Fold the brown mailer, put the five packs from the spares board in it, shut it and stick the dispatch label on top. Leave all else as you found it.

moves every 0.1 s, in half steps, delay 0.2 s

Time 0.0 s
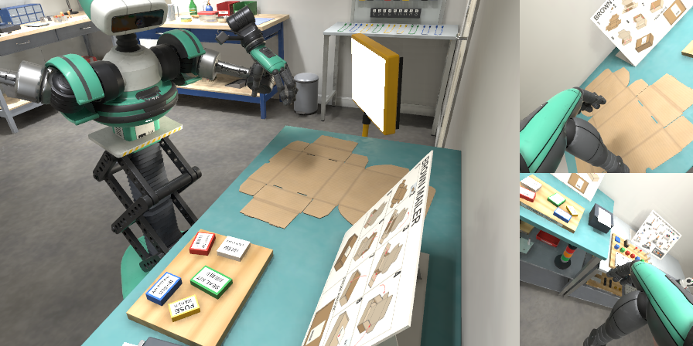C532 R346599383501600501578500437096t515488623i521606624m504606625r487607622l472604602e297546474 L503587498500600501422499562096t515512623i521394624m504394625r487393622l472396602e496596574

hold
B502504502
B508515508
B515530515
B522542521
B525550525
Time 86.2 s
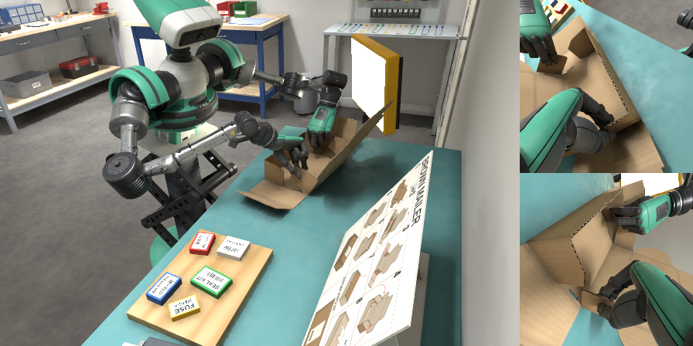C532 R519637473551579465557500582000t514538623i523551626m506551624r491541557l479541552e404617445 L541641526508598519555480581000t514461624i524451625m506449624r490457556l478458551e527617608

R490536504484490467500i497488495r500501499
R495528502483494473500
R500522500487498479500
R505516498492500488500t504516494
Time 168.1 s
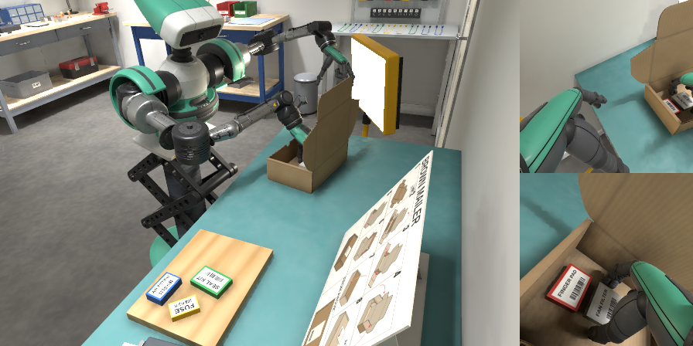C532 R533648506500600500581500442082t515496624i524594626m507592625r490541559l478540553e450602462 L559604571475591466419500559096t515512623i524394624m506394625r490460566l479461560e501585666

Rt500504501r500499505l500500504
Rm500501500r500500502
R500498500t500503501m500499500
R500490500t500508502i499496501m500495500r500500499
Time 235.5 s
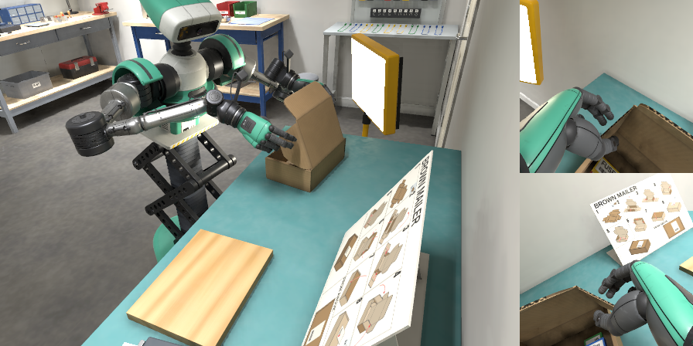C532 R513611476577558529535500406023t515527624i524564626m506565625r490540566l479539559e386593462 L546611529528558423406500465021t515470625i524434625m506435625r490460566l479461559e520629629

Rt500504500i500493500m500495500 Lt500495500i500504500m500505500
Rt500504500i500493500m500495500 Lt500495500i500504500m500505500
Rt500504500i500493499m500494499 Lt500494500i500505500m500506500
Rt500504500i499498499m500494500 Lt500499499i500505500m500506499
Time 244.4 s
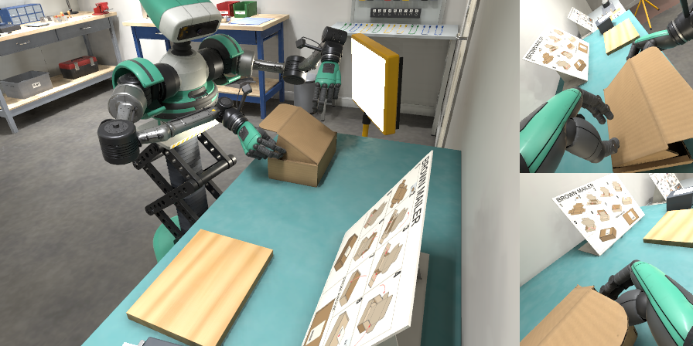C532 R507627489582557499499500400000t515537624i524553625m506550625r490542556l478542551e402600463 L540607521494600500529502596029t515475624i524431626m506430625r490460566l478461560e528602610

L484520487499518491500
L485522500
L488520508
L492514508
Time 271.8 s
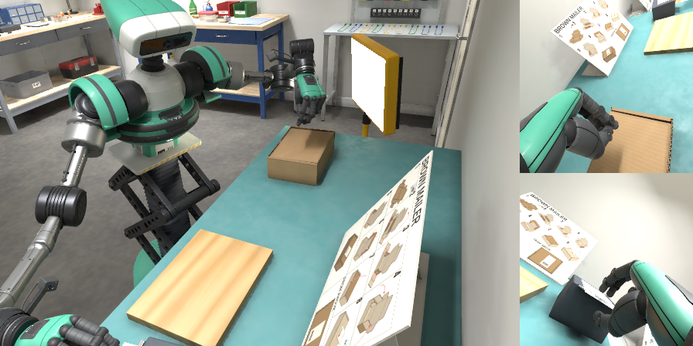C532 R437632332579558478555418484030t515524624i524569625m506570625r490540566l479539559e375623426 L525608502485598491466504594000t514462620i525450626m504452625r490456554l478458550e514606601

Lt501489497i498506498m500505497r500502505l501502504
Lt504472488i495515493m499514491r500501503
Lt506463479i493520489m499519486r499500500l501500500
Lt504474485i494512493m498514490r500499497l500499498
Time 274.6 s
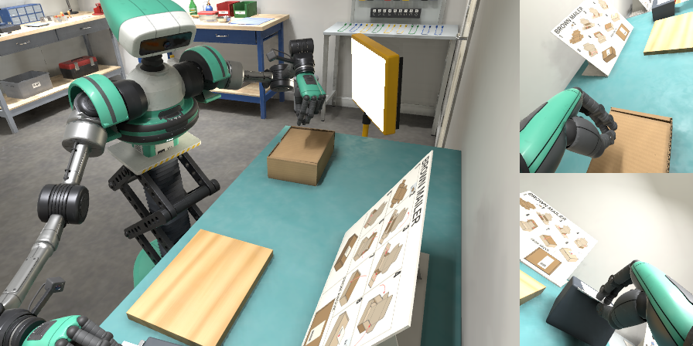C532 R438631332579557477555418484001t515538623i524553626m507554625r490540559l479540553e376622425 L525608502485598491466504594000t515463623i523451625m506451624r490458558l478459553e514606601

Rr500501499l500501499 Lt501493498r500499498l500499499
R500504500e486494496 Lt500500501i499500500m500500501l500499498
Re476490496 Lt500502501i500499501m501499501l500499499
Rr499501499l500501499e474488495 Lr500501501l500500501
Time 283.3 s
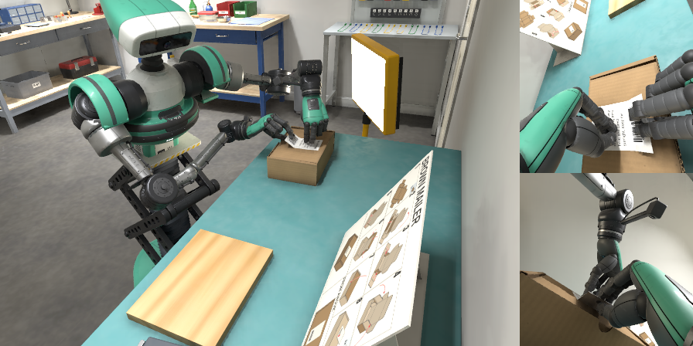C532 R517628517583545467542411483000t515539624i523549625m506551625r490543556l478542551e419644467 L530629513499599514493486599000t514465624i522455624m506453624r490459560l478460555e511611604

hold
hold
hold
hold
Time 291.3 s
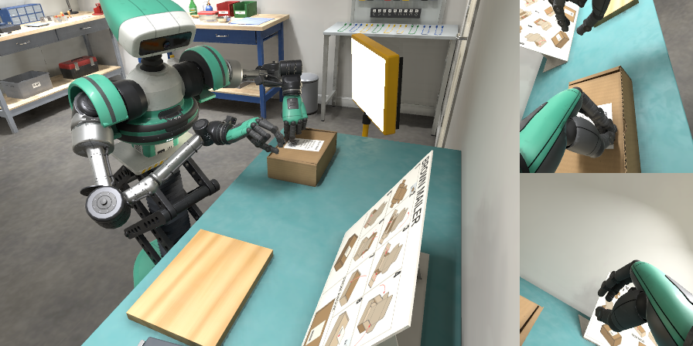C532 R506612471578553466548415479015t515532624i523561626m506561625r490540566l479539560e396634436 L516630518499599514496486599000t514463623i522455624m506454623r490457556l478458551e508606614

L502478501
hold
hold
hold
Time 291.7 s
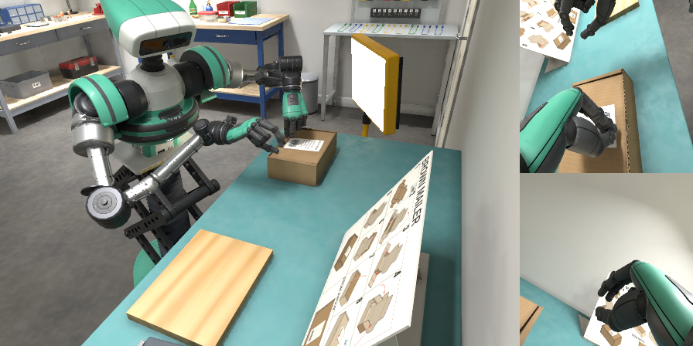C532 R506612471578553466548415479015t515532624i523561626m506561625r490540566l479539560e396634436 L517627518499599514496486599000t514463623i522455624m506454623r490457556l478458551e508606613

hold
Lt501500500i501497501m500498501r500500499
R496498500 Lr500501501l500501502
Lr500501503l500501503
R496498500 Lr500501503
Lr500501502l501501502
Lr500501502
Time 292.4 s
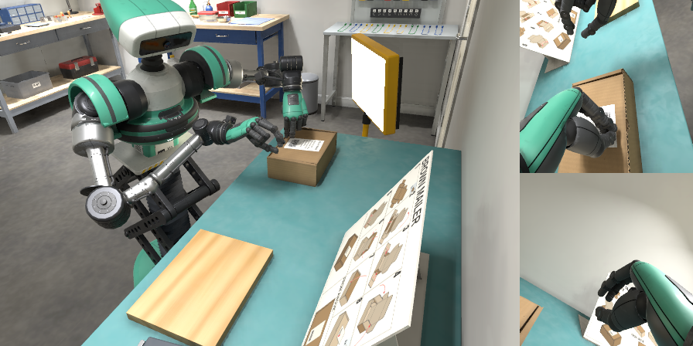C532 R505612471578553466548415479015t515532624i523561626m506561625r490540566l479539560e396634436 L516627518499599514496486599000t514464623i522454624m506452624r490458558l478459553e508606612

hold
L501492503i501496501l500500501
L507462514498498499500t501503500i502491502m501493501r500500502l500500502
L518438529496494500500t501510501i503481502m501483501r500501504l500500503
L527442550497488503500t501514501i501475501m500478501r500501505l500500503
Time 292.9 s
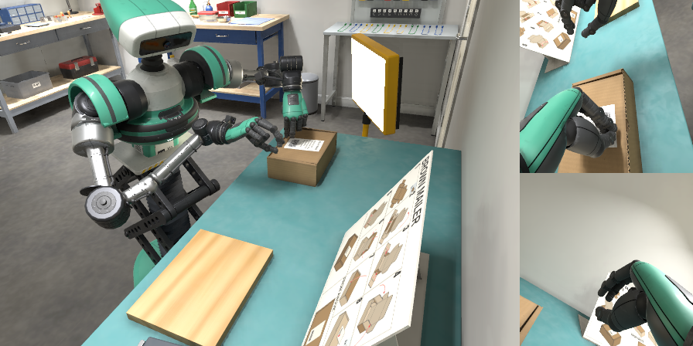C532 R505612471578553466548415479015t515532624i523561626m506561625r490540566l479539560e396634436 L517626519498599514496486599000t514464623i522454624m506451624r490459560l479460555e508606613

L532466563497486507500i500481499m500483500r500501503
L537478572497484507500i499489499r500500502l500500502e426352593
L543476583495482507500e404330583
L553470596495476507500t500501500
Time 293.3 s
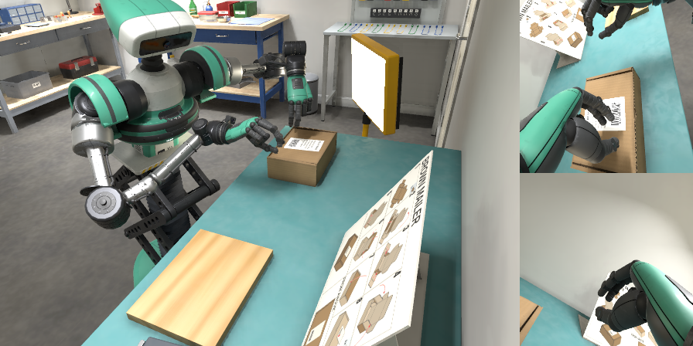C532 R505612471578553466548415479015t515532624i523561626m506561625r490540566l479539560e396634436 L523616530494599511487489599033t515477624i524429625m506428625r490460565l478460558e500588626

L558466605492474508500l501501501
L554472603493476510500
L549474590494480508500
L538480570497484507500
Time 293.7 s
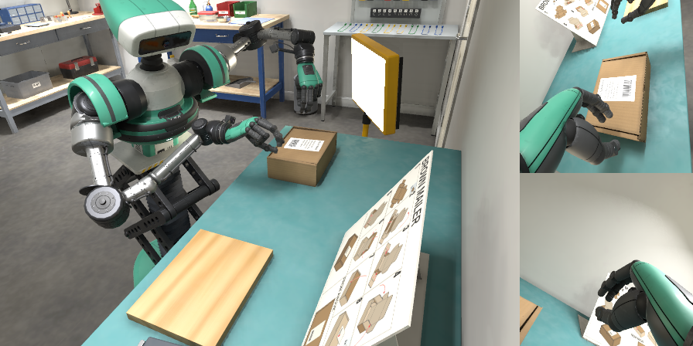C532 R505612471578553466548415479015t515532624i523561626m506561625r490540566l479539560e395634436 L532610547489599505473492596036t515479624i523428625m507428625r490460566l479461560e482568636

R500500500 L522488540
L506496516
L500500500500500500500
hold
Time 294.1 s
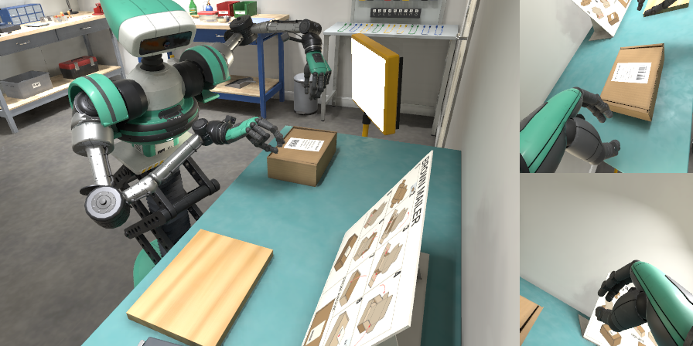C532 R505612471578553466548415479015t515532624i523561626m506561625r490540566l479539560e395634436 L538607559484599501465494593036t515479624i523428625m507428625r490460566l479461560e478567638

hold
R481492479501504503500t500494500i501506500m500506500
R451484447503508508500t500489500i501512500m500512500
R438478430505510509500t500488500i500512500m500512500
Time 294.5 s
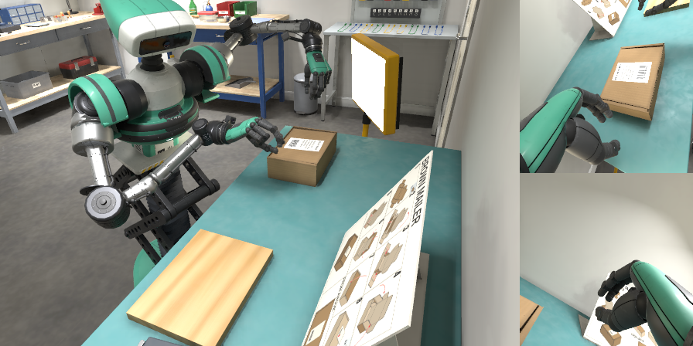C532 R504612470577553466549415478017t515531624i523562626m506563625r490540566l479539560e394634436 L538607559484599501465494593036t515479624i523428625m507428625r490460566l479461560e478567638

R444480437505510509500 L498498499
R454484450504508506500
R461486458503506508500e461532516
R469488470e477588564
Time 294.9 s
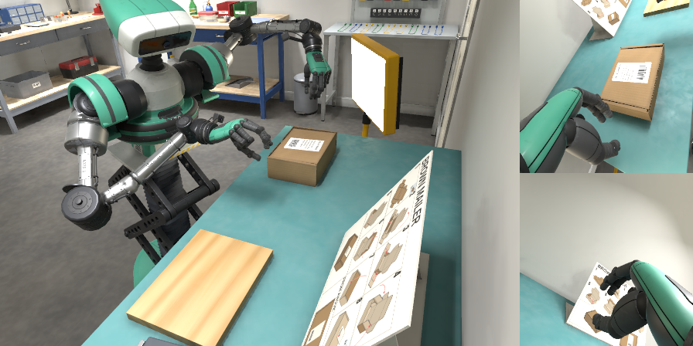C532 R492608456572559463552419472040t515519624i523574626m506574625r490540566l479539560e383629430 L538607559484599501465494593036t515479624i523428625m507428625r490460566l479461560e478567638

R476494475502504505500e492620605
R484492487e518628653
R484496482501504503500e536626708
R483504478501506503500e532588685
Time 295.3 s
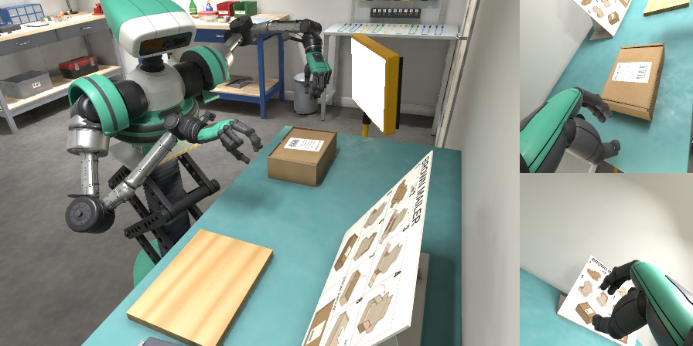C532 R488605452570561463554421471041t515519624i523574626m506574626r490540566l479539560e381649448 L538607559485599501465494593036t515479624i523428625m507428625r490460566l479461560e478567638

R488508482e517536603
R496502494497504501500e505508530
hold
R500498500
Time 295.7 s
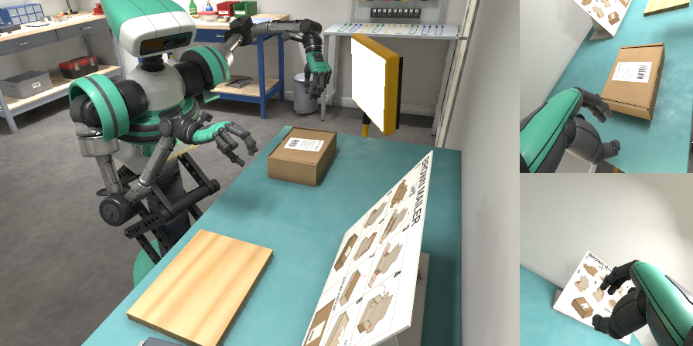C532 R486606449568562460554422469041t515519624i523574626m506574626r490540566l479539560e385660472 L538607559484599501465494593036t515479624i523428625m507428625r490460566l479461560e478567638

hold
hold
hold
hold
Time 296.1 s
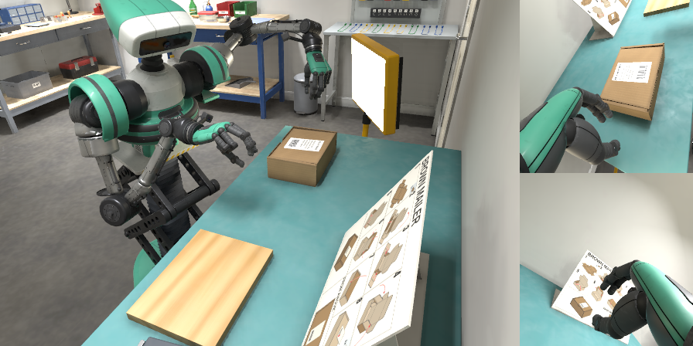C532 R486606449568562460554421469041t515519624i523574626m506574626r490540566l479539560e385660472 L538607559484599501465494593036t515479624i523428625m507428625r490460566l479461560e478567638

hold
hold
hold
R500498500
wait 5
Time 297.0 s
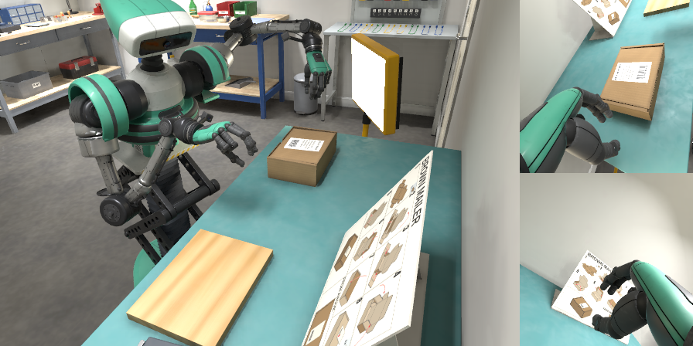C532 R486606449568562460554421469041t515519624i523574626m506574626r490540566l479539560e385660472 L538607559484599501465494593036t515479624i523428625m507428625r490460566l479461560e478567638

hold
hold
hold
hold
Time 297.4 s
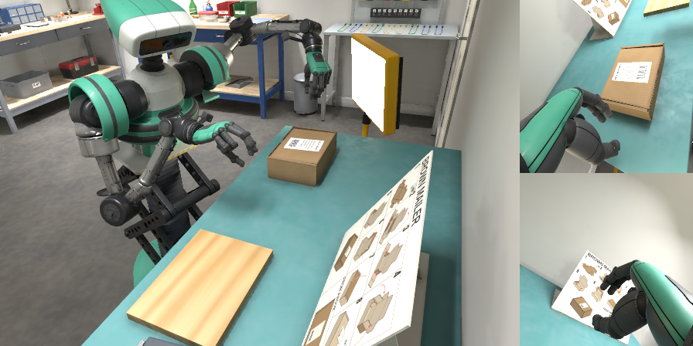C532 R486606449568562460554421469041t515519624i523574626m506574626r490540566l479539560e385660472 L538607559484599501465494593036t515479624i523428625m507428625r490460566l479461560e478567638

hold
hold
hold
hold
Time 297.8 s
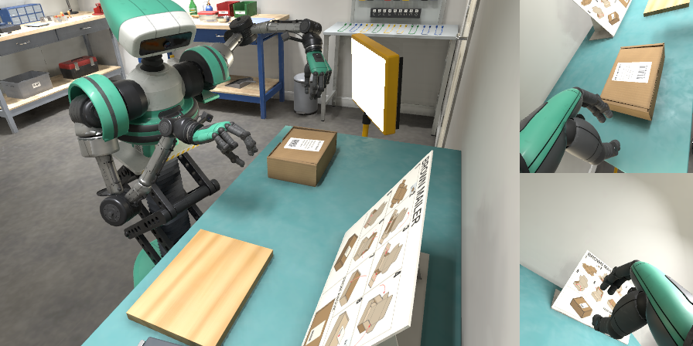C532 R486606449568562460554421469041t515519624i523574626m506574626r490540566l479539560e385660472 L538607559484599501465494593036t515479624i523428625m507428625r490460566l479461560e478567638

done
